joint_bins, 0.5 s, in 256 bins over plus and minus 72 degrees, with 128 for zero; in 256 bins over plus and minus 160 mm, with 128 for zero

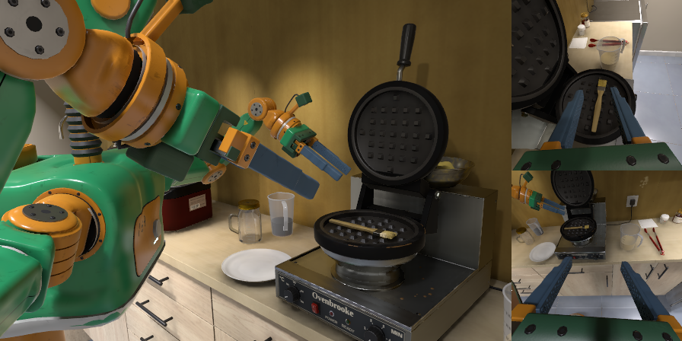R joints 70 84 -7 108 -53 89 6, 320 -204 417, 56 66 -50, 68 -71 -18, 80. L joints 62 64 -22 101 -94 79 -4, 475 231 314, 70 -41 -58, -52 -85 -2, 43. Torso joints 854. Camera 316 -559 495, -2 98 -21, 100 1 -5

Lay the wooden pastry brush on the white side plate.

128 129 128 128 129 128 128 255 128 117 116 107 125 132 107 138 128
